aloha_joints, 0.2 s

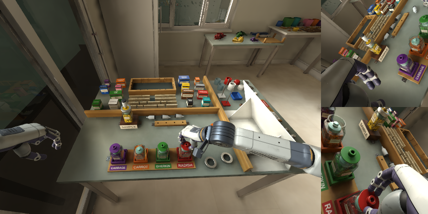R joints 44 58 -70 128 41 -56 33, 424 -139 135, -1 0 -100, 77 64 0, 27, tips 15 26 124, 24 68 125, 6 68 125, -10 42 59, -22 40 54. L joints 69 115 -72 141 97 -46 -4, 331 349 303, 0 0 -100, -87 50 0, 26, tips 15 -26 124, 23 -67 125, 6 -67 125, -10 -40 66, -21 -39 60. Torso joints 866. Base. Camera 131 -3 698, 70 -3 -72, -4 -100 0
[1.202, 1.999, -1.249, 2.455, 1.696, -0.800, -0.065, 0.27, 0.015, -0.026, 0.124, 0.023, -0.067, 0.125, 0.006, -0.067, 0.125, -0.010, -0.040, 0.066, -0.021, -0.039, 0.060, 0.774, 1.014, -1.230, 2.241, 0.709, -0.978, 0.580, 0.28, 0.015, 0.026, 0.124, 0.024, 0.068, 0.125, 0.006, 0.068, 0.125, -0.010, 0.042, 0.059, -0.022, 0.040, 0.054, 0.866, 0.000, 0.000, 0.000]

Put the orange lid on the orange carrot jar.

[1.202, 1.999, -1.250, 2.455, 1.696, -0.800, -0.064, 0.27, 0.015, -0.026, 0.124, 0.023, -0.067, 0.125, 0.006, -0.067, 0.125, -0.010, -0.041, 0.066, -0.021, -0.039, 0.059, 0.778, 1.025, -1.214, 2.246, 0.705, -0.994, 0.611, 0.29, 0.015, 0.024, 0.124, 0.023, 0.068, 0.125, 0.006, 0.068, 0.125, -0.010, 0.040, 0.064, -0.021, 0.039, 0.058, 0.866, 0.000, 0.000, 0.000]
